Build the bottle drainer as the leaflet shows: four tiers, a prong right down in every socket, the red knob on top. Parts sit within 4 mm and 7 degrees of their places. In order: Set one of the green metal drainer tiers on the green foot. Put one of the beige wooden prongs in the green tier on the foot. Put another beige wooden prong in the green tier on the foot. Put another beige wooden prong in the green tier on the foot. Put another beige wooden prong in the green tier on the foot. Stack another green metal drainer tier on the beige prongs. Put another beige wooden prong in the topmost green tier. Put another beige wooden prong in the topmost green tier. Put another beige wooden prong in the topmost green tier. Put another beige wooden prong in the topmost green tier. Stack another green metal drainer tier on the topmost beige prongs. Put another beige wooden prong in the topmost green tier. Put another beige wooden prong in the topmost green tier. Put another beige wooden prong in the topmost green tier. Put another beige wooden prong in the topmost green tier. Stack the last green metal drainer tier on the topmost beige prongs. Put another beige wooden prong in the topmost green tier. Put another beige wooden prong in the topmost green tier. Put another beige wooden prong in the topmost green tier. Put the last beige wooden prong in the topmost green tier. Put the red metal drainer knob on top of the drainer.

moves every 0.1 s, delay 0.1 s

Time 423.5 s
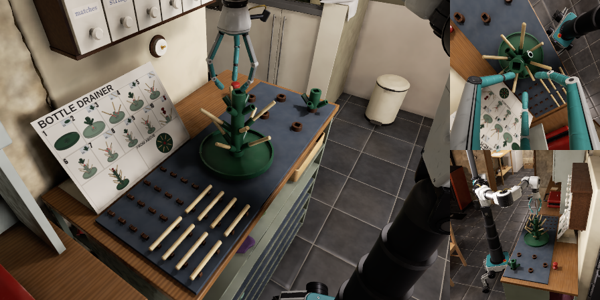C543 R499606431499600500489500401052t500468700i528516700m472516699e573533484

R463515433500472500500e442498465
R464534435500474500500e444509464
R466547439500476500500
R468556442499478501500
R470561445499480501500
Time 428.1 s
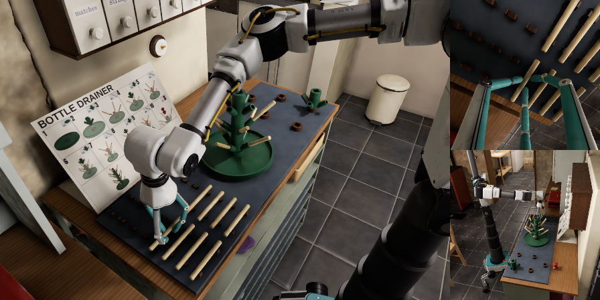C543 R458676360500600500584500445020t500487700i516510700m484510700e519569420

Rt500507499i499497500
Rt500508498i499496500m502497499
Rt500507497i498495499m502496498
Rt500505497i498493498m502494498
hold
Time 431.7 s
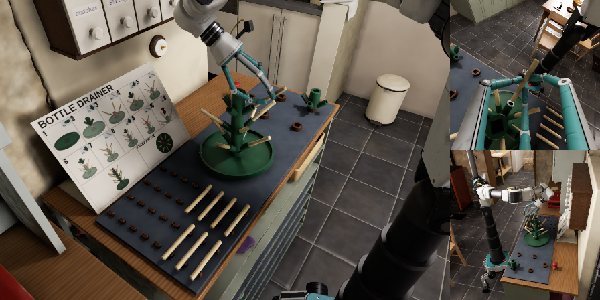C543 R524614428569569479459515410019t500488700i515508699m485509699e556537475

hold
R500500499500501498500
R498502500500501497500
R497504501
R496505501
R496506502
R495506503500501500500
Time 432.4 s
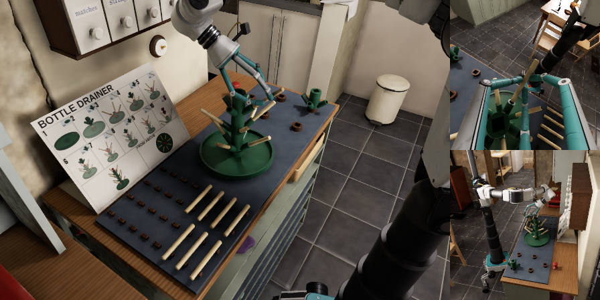C543 R523616428571567478458516410019t500488700i515508699m485509699e554538473

R494508504
R493509504
R493509504
R493508503
R495506503
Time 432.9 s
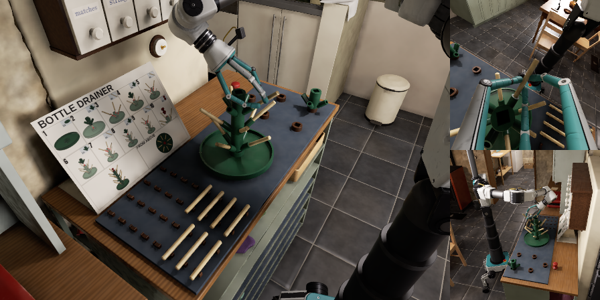C543 R520620430571567478457515411019t500488700i516508699m485509699e552540472

R496505502
R498503501
R499502500
hold
hold
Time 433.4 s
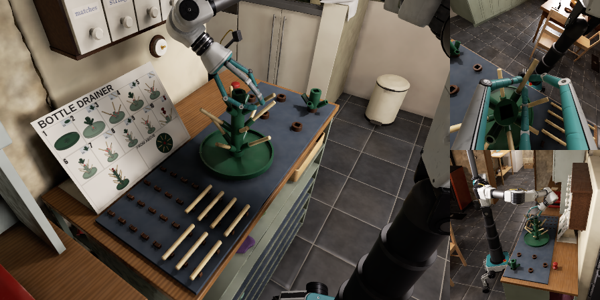C543 R518622431571567478457515411019t500488700i516508699m485509699e550542471

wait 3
Rt500501500i500501500m500500501
R501497498t500501500i499500500m500500501
R500491497t500499500i501500500m499500500
R498484495500502501500t500498500i502500500m498500499
R494477491502508504500t500498500i503500500m498501499e507487504
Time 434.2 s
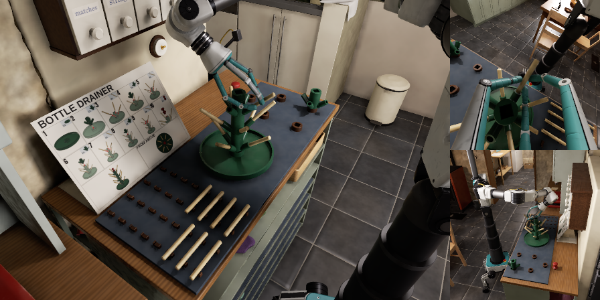C543 R518621431571567478457515411021t500486700i516509700m484509700e550542471

R490474486504516507500t500496500i503502500m497502500e513483508
R484478480507525511500t500489500i507504500m492504501e521479512
R480486475509532513500i505503500m494503501
R475499471511537514500i502502500m497501500
R472511467513539514500m501500500
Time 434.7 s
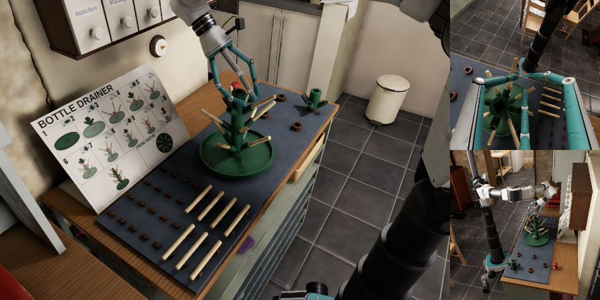C543 R511614424553577466432515428039t500475700i523512700m477513700e556535475

R470525464514538512500i499500500
R469537463514537511500e502499501
R469547462515535510500e492500495
R469553462515534509500e481501488
R470556462516533507500e473502482
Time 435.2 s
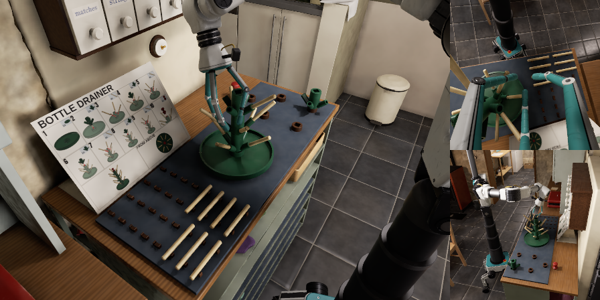C543 R496628410521591464404512475038t500474700i522513700m478513700e559533476

R471557462516533506500e463502473
R471556463517534504500e455504464
R472553464518535503500e452512459
R474549466519534502500e453523457
R476545470518532501500
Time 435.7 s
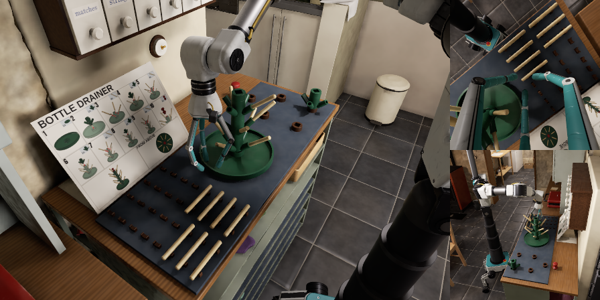C543 R483651396502598482403507525038t500474700i522513700m478513700e543534464

R481540477515526500500
R487533483511520499500
R493525490506512499500
R497517495503506500500
hold
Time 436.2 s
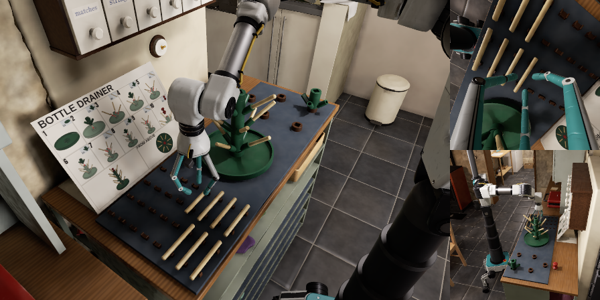C543 R476666389501600499416501554038t500474700i522513700m478513700e529543447

hold
hold
hold
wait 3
R501506498501501500500
R500512498
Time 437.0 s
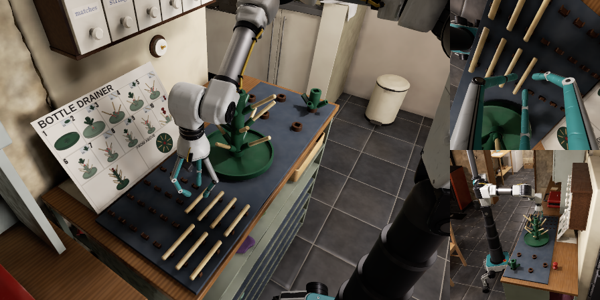C543 R476668390500600500416500554038t500474700i522513700m478513700e528545446

R500519498
R500520499e501524501
R501517500e503523504
R501511500
hold
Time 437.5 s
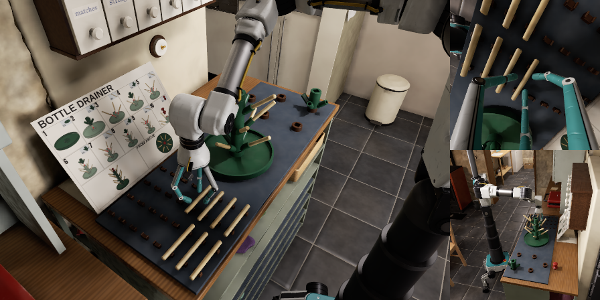C543 R476675389501600500417500555038t500474700i522513700m478513700e528551445

R501501499
hold
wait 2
Rt500507500i493496500m507496500
hold
Rt500507500
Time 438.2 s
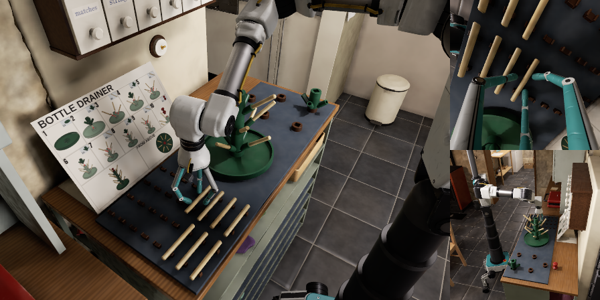C543 R476676390500600500417500555035t500476700i521512700m480512700e528553446

Rt500508500
Rt500508500
Rt500505499
Rt500505499
Rt500507498
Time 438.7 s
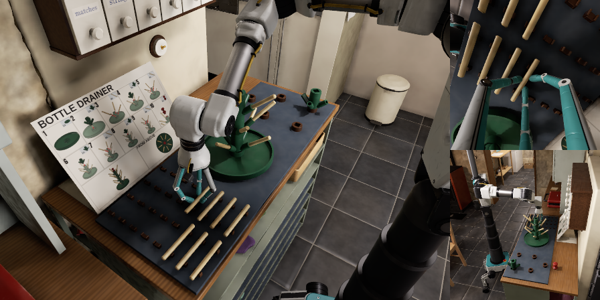C543 R476676389500600500417500555020t500487700i515509700m485509700e528553446

Rt500509497i500498499m499498499
Rt500509496m499497499
R500499499t500510496i500497499
Ri500496499m499495499
hold
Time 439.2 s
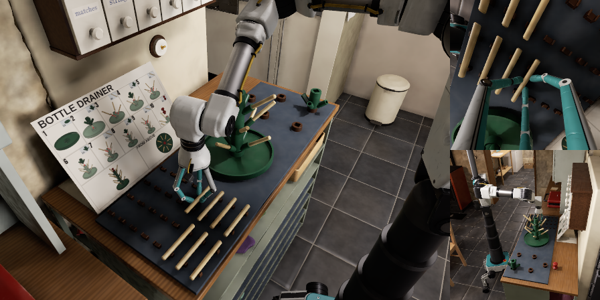C543 R476676389500600500417500555019t500489699i515510699m484510699e528553446

hold
R500493499
R500485500500500501500
R502473502498500501500
R504463505495500502500
